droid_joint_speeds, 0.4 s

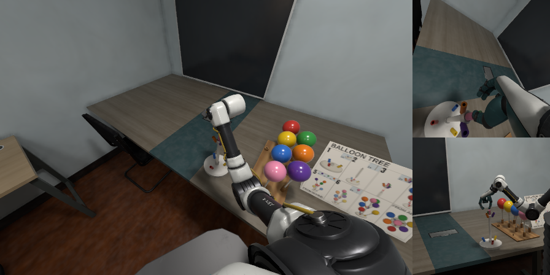R joints 32 14 106 8 -101 9, 537 -318 292, -1 -2 -100, 99 -15 0, 32, tips 15 24 124, 24 70 125, 6 70 125, -10 41 66, -21 39 59. Torso joints 394. Base. Camera 74 -39 750, 66 -30 -69, -42 -91 0

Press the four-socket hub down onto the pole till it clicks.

[-0.01, 0.06, 0.01, 0.09, 0.01, 0.03, 0.67, 0.000, 0.000, 0.000, 0.000, 0.000, 0.000, 0.000, 0.000, 0.000, 0.000, 0.000, 0.000, 0.000, 0.000, 0.000, 0.000, 0.000, 0.000, 0.000]
